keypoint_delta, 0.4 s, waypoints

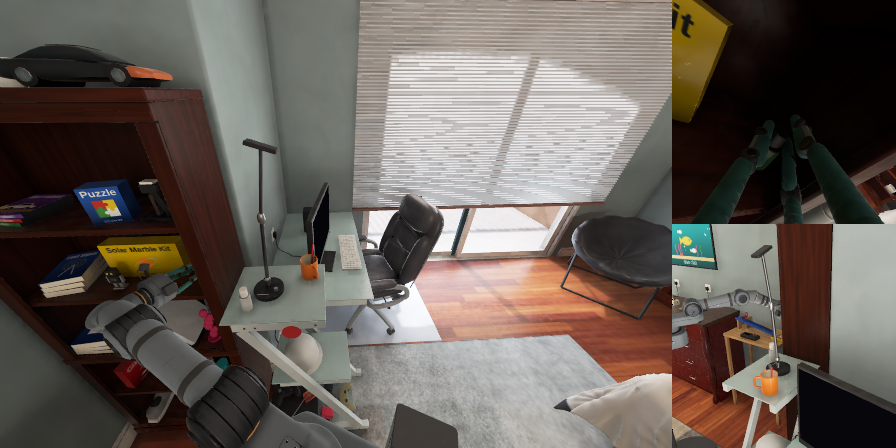R -529 590 697, 35 15 92, 22 -97 8, 31. Base. Camera 753, 0 50 87, 100 0 0

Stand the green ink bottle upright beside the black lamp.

R466492469476489509471507509 B500500500
